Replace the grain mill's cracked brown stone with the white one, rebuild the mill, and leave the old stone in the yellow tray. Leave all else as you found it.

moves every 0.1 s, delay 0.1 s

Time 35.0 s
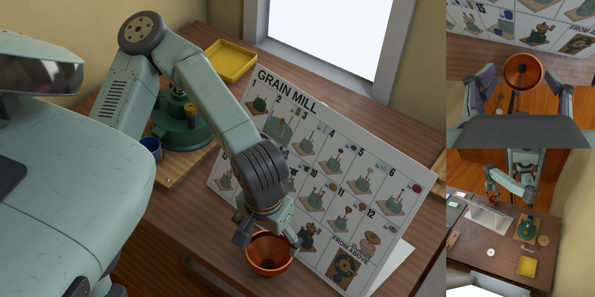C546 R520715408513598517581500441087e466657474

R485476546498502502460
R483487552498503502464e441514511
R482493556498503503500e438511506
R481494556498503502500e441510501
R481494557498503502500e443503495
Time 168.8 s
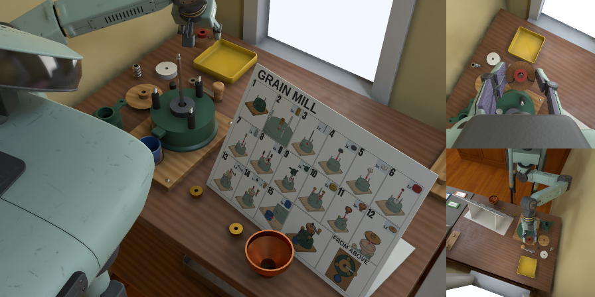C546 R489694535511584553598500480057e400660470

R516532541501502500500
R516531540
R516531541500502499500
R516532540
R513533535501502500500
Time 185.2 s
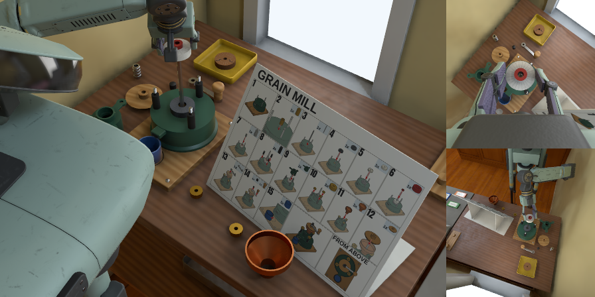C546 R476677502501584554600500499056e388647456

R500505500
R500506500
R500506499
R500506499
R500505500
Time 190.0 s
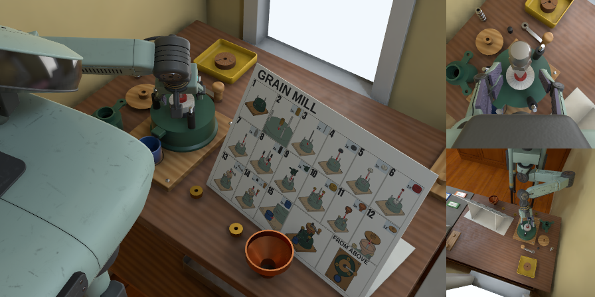C546 R476712502500584554600500499070e386660461

R499465511499497500500e506488499
R499468522497493500500e511490504
R498480536495489500500
R497492547493485499500
R493499553492483499500
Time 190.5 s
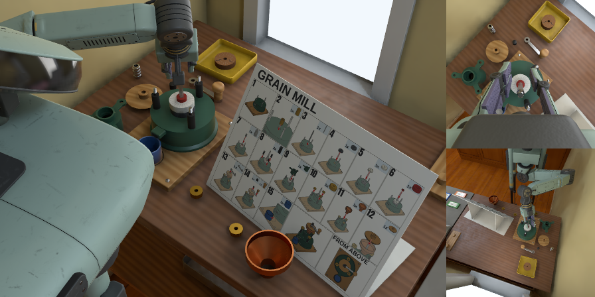C546 R475697510496586551600500508034e390654461

R489501554492481498500
R482501550493481498500
R475501548493481497500
R467502544493481496500
R461502540493481496500
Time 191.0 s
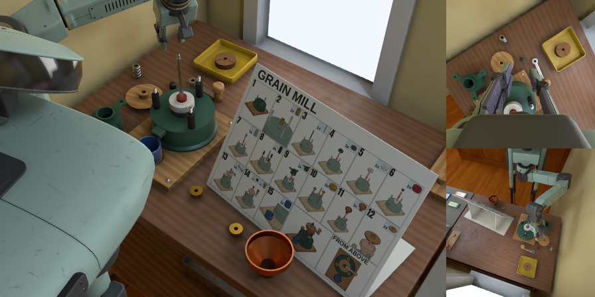C546 R468696536485593534592500539034e401655469

R456504535494481496500
R456507530495483496500
R460519523496485496500
R467531518497488497500
R480543511498493499500
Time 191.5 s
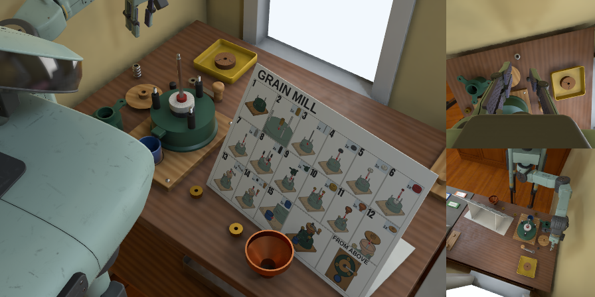C546 R448700553485597518575500566034e404659472

R491545505
R498537501
R500523500501500500500
R500512500
R500505500
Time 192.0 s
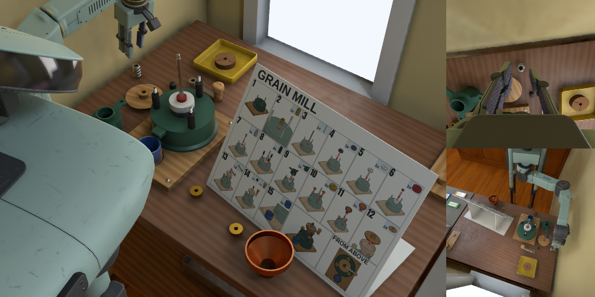C546 R443718556485598515571500570034e400669473

hold
hold
hold
R500508500
R500517500
R500527500e497516502
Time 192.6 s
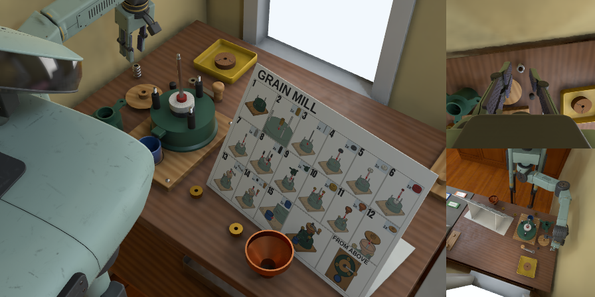C546 R443722556485598515571500570034e400670473

R500529500e497518502
R501526500
R500517500
R500509500
hold
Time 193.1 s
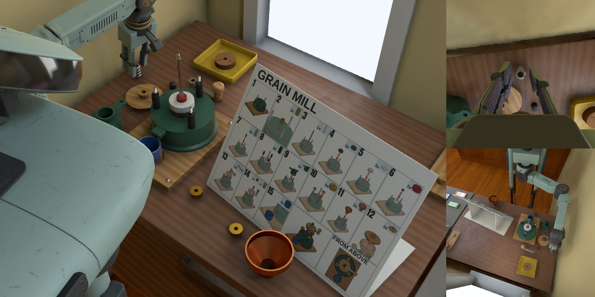C546 R443733556485598515571500570034e399677474

hold
R500500500500500500481
hold
hold
hold
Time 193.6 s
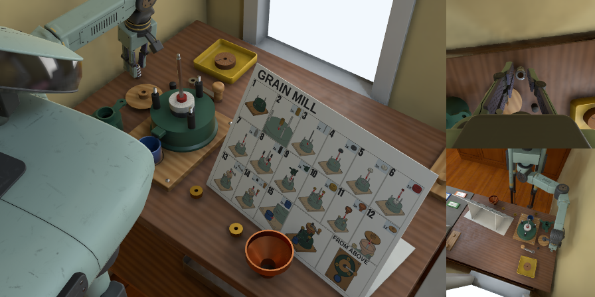C546 R443734556485598515571500570023e398677474

hold
hold
R500499500500500500495
hold
hold
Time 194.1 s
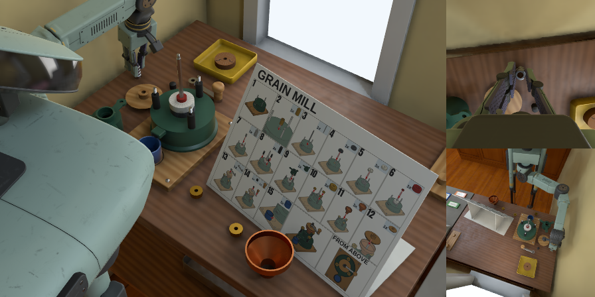C546 R443733556485598515571500570019e398677474

R500500500
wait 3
R500494500
R501486499
R502475497500501500500
R504467493500504500500
R510460484500510500500
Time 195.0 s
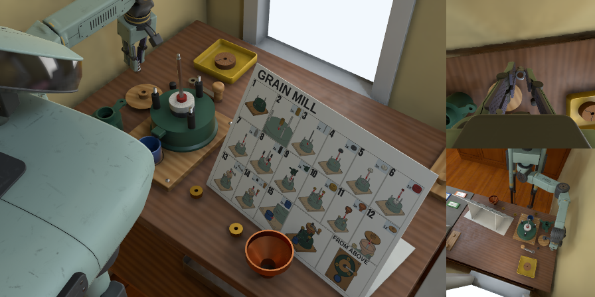C546 R443727555485598515572500569019e399674473

R516459475499515500500
R520458469499518500500
R520459466499520500500
R520460466499520500500
R521460466499520500500
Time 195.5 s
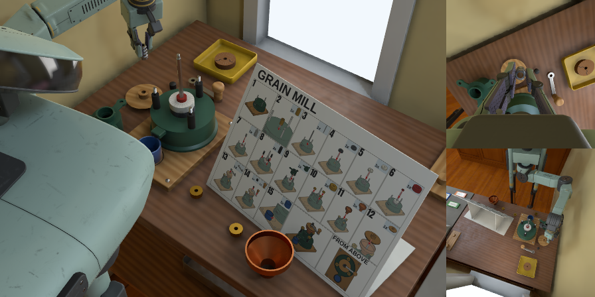C546 R452706541490598519589500546019e394664468

R522459466499520500500
R522459466499520500500
R521460466499520500500
R521459465499521500500
R521459465499521500500
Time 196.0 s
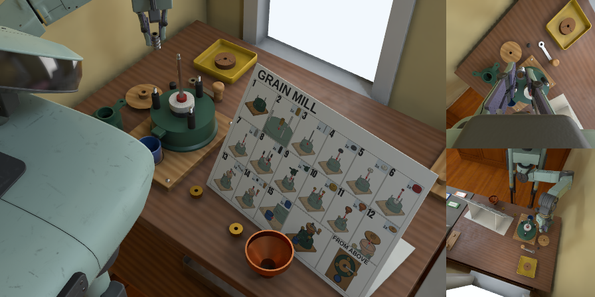C546 R462685524497598521599500513019e393654464

R521459466499520500500
R522460466499520499500
R521462467500519499500
R517472473500516500500
R513484479499513500500
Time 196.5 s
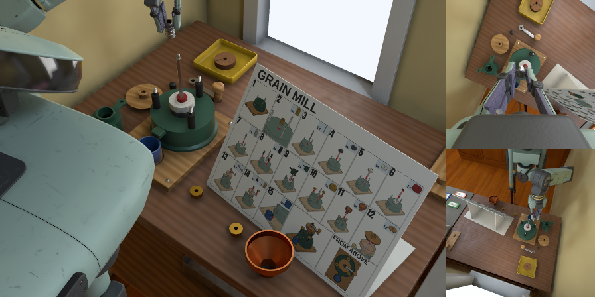C546 R473665507505598521598500479019e396647461

R508499488499508500500
R504508494
R502509498500501500500
R500505500
hold
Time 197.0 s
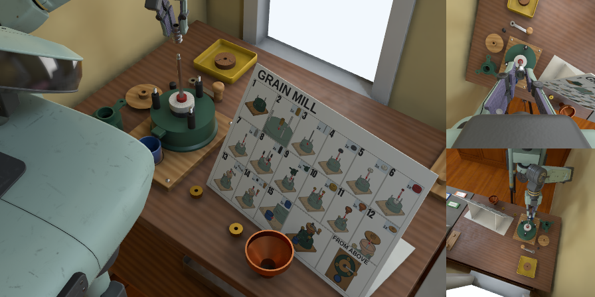C546 R476665502506598520595500469019e397647462

hold
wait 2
R500502500
R500504500
R500506500
R500506500
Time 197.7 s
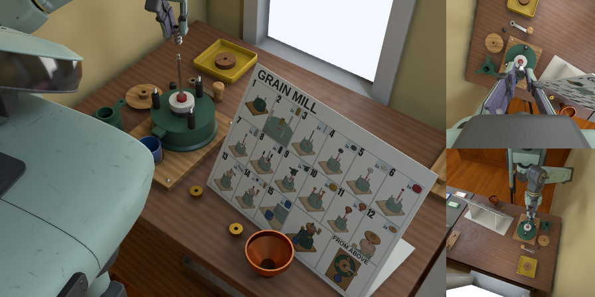C546 R476666502506598520595500469019e396647462

R500506500
R500506500
R500506500
R500506500
R500506500
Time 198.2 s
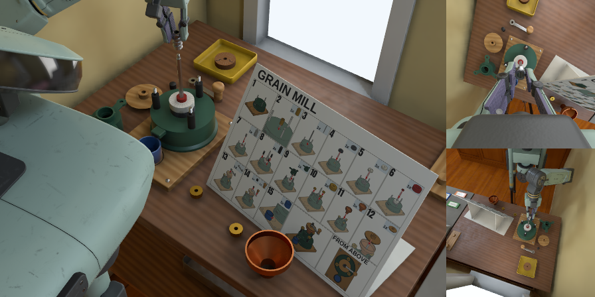C546 R476670502507598520595500469019e395649462

R500506500
R500506500
R500506500
R500506500
R500506500
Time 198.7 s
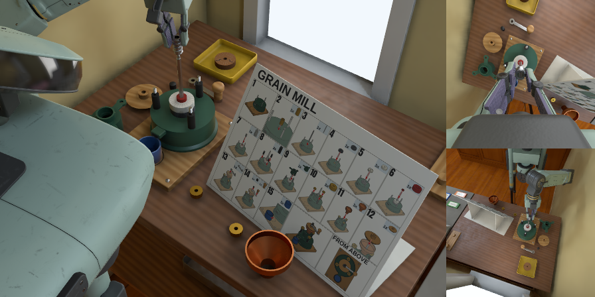C546 R476673502506598520595500469019e394651463

R500506500
R500505500
R500506500
R500506499
R500505499
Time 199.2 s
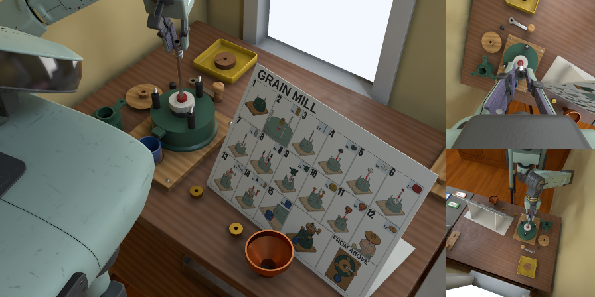C546 R476676502507598520595500469019e393652463

R500502500
hold
hold
hold
R500508500
R500517500
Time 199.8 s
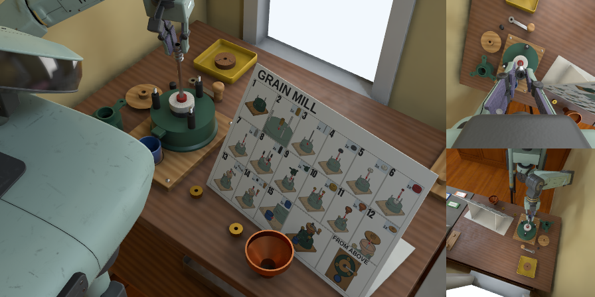C546 R476677502506598520595500469019e393653463

R500529500
R500535500
R500540500
R500538500
R500532499
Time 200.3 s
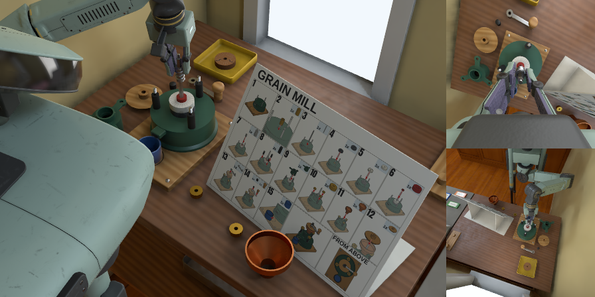C546 R476694502506598520595500469019e390660464

R500523500
R500515500
R500511500
hold
R500502500500500500515
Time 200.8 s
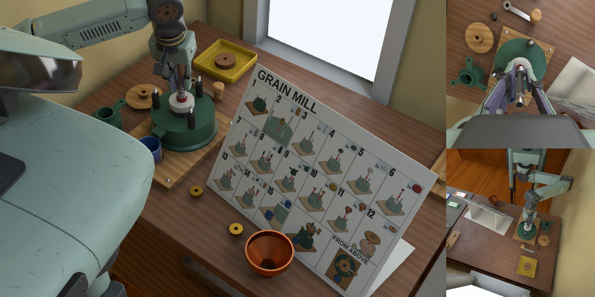C546 R476704502506598520595500469019e388666465

hold
hold
hold
hold
hold
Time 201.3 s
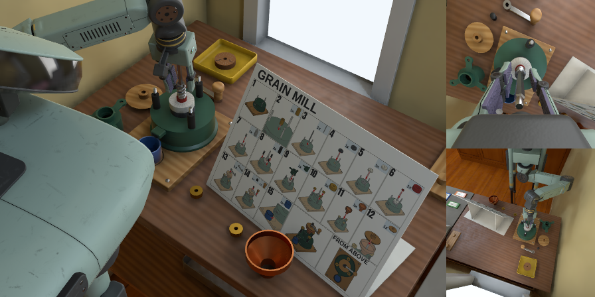C546 R476704502506598520595500469034e388666465

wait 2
R500494500
R499486500500500500524
R498477499
R495476496500499500500
R487484490502496499500
R476497483504493499500
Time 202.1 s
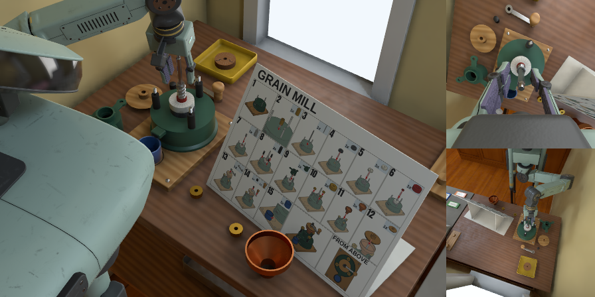C546 R475696502507598520595500470044e388662464

R462508479506490499500
R453513480507488499500
R447516487508486499500
R445517496509486499500
R445517508508486499500
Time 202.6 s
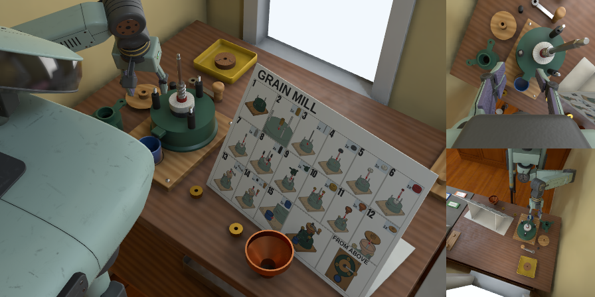C546 R456699493504595532599500487058e371666448

R450516517507487500500
R455517524507488501500
R464518526506490501500
R478518521
R491516514
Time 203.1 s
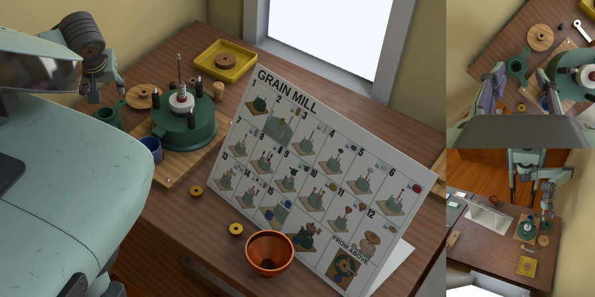C546 R432708502497590544600500509058e358676431

R499511507
hold
R501501501501499500500
hold
hold
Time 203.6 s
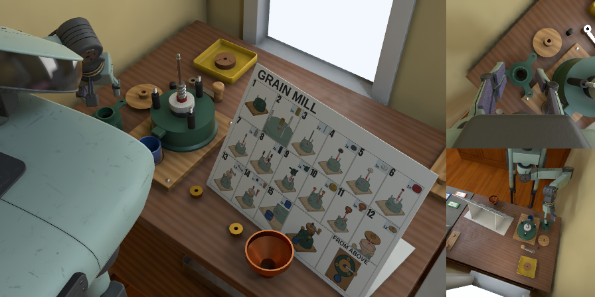C546 R430713505496589545599500510058e358679430

hold
R500509500e500507501
R500518500e500513501
R500527500499500501500
R499528500
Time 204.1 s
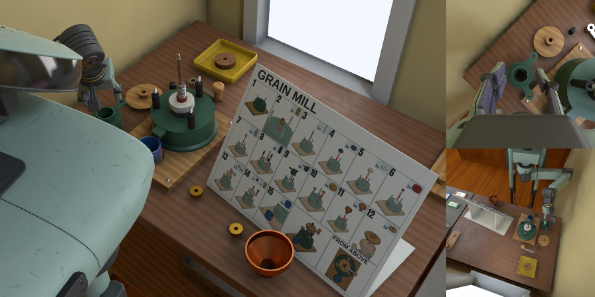C546 R430717506495589545599500511058e358681431

R500524500500500500500
R500517500
R500509500
hold
hold
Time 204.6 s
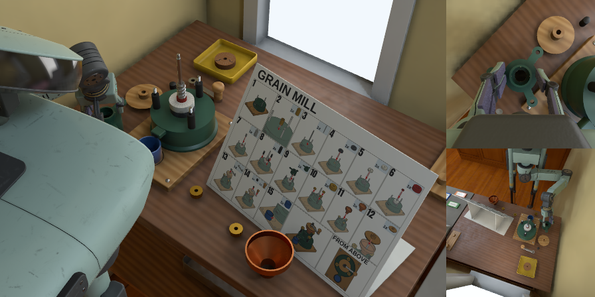C546 R430727506495589545599500511058e357686430

R500499500500500500477
hold
R500500500
hold
hold
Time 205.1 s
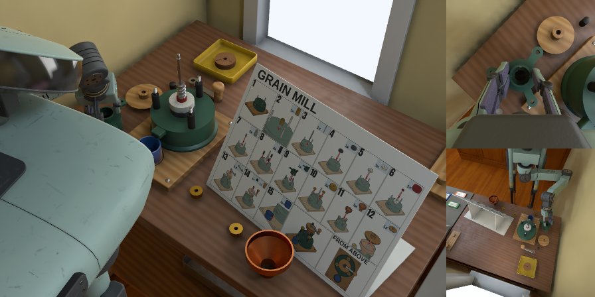C546 R430726506495589545599500511044e357686430

hold
hold
hold
hold
hold
R500494500
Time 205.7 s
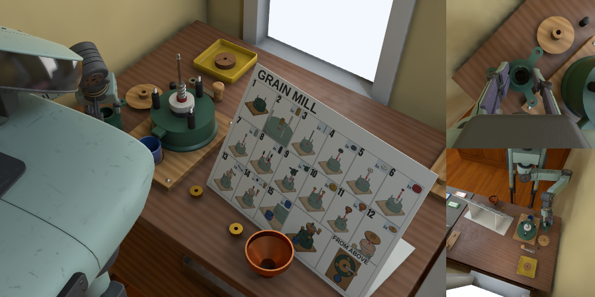C546 R430726506495589545599500511044e357686430

R500486500
R500473500
R501462500
R504452500
R508445500500501500500e508473511
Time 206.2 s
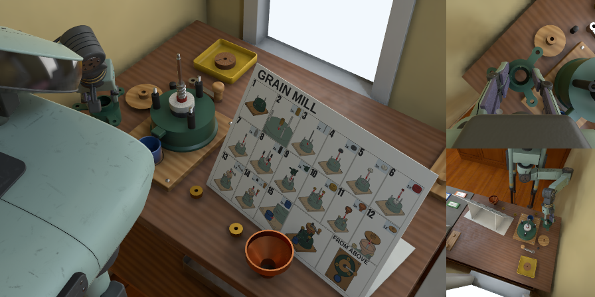C546 R430715505495589545599500511044e358681431

R513444500
R518444500500502500500
R523446499501502500500
R528449498501503500500
R534453498500503500500
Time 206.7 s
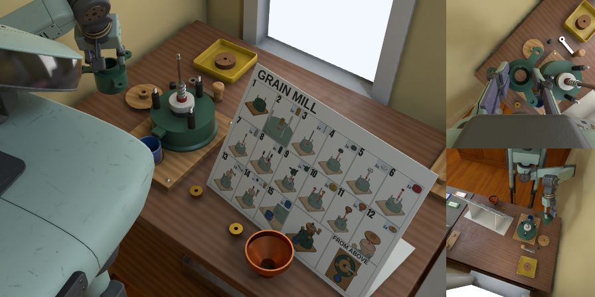C546 R438687505496589545600500508044e364665438

R538457499500504500500
R543460498500504500500
R546465497501504500500
R549470497501505500500
R549475497501505500500
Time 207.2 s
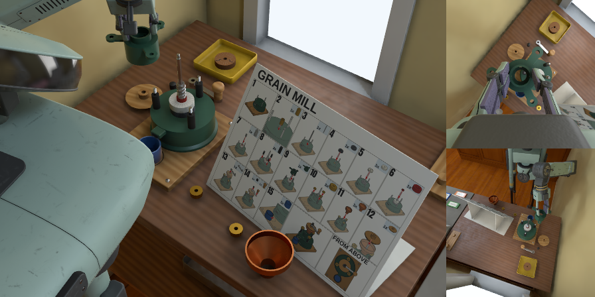C546 R460666504499589545600500502044e379648448

R541487498500504500500
R531500498500503499500
R517520499
R507537500
R501548500500501500500
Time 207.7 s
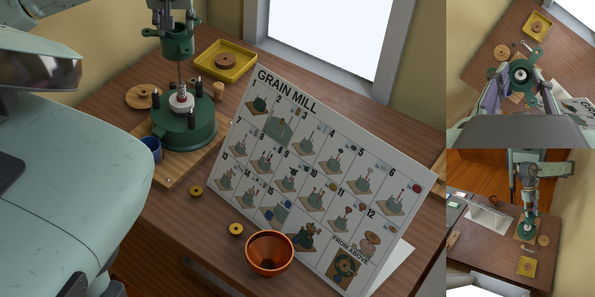C546 R476667503501589545600500496044e392642456

R500550500
R500547499
R499543499
R499532499
R500521499
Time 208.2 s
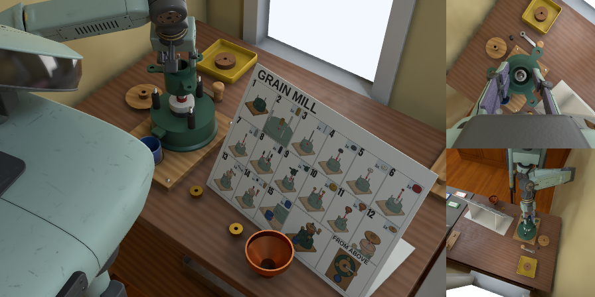C546 R476691503502589545600500495044e388651458

R500510499
R500504500
hold
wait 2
R500500499
R500503499
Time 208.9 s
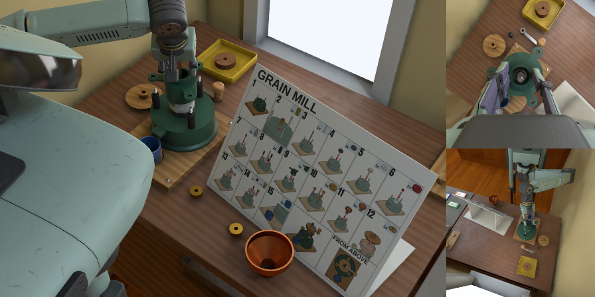C546 R476695503502589545600500495044e387654459

R500505500
R500506500
R500506500
R500505499
R500505499
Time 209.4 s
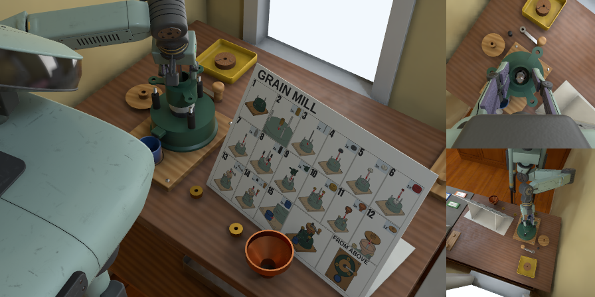C546 R476698503502589545600500495044e387655459

R500505500
R500506500
R500506500
R500505500
R500505500
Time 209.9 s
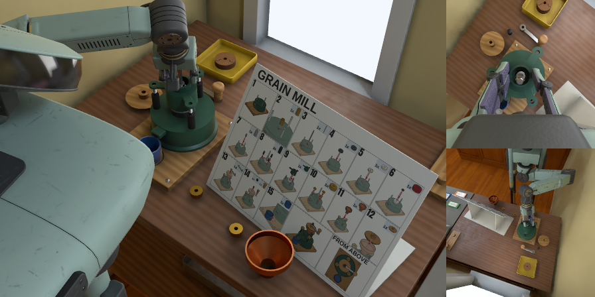C546 R476701503502589545600500496044e386656460

R500506499
R500506499
R499505500
R499505500
R500505500
